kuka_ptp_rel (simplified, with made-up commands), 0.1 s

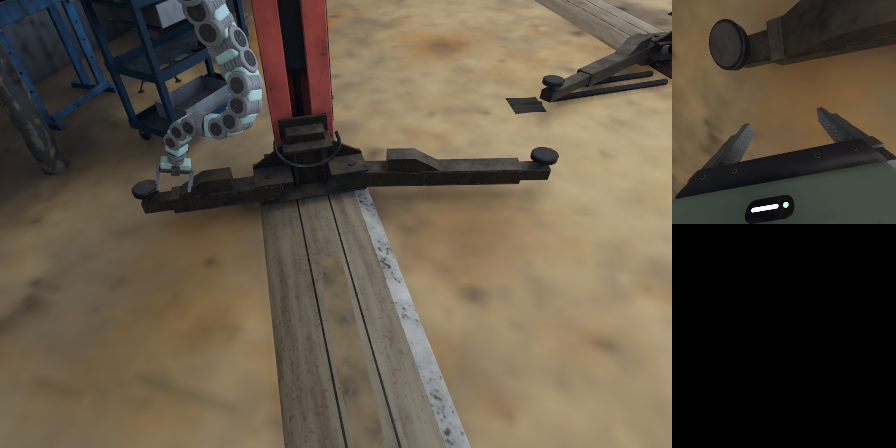R joints 4 -9 -12 29 -14 -23 51, 405 42 319, 34 3 -94, -86 -39 -33, 110. Torso joints 24. Base. Camera -541 1376 1434, 15 -72 -68, -99 -15 -5

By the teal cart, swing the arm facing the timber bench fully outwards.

END
